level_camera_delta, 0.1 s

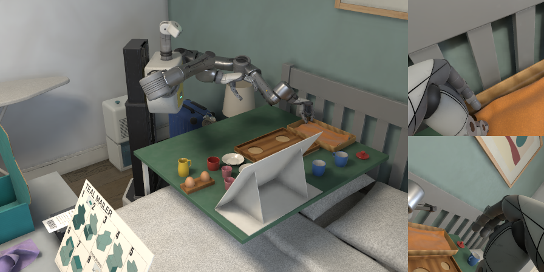R 203 716 1798, 58 81 -6, 81 -58 -9, 69, tips 12 8 134, 25 94 136, 7 93 135, -11 94 131. L 559 940 1956, 26 93 -25, -86 11 -50, 9, tips 16 -33 134, 17 -69 136, 7 -47 80, -11 -43 71. Base. Camera 978, -1 47 88, 100 1 0

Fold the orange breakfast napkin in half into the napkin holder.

Rt500500500i500500500m500500500r500500500 L500501500497502506492t501497499i500505499m500499500r500500500 B500500500
